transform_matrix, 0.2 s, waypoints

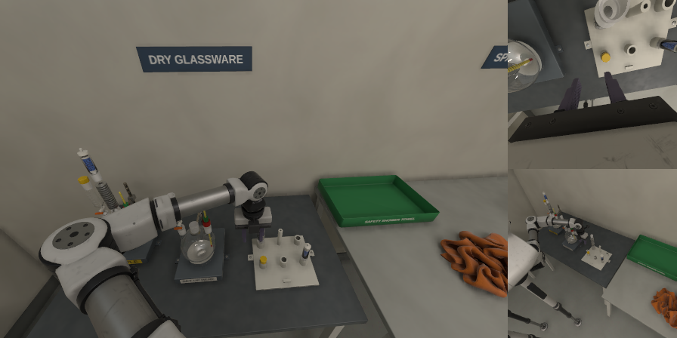R 663 -26 185, -1 1 -100, 2 -100 -1, 44. Base. Camera 258 -5 742, 82 -5 -56, -6 -100 0
matrix: 1.000 0.018 -0.008 0.663 0.018 -1.000 0.008 -0.026 -0.008 -0.008 -1.000 0.185; gripper: 0.044
base: 0.000 0.000 0.000

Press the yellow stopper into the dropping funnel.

matrix: 1.000 0.016 -0.006 0.659 0.016 -1.000 0.005 -0.050 -0.006 -0.005 -1.000 0.135
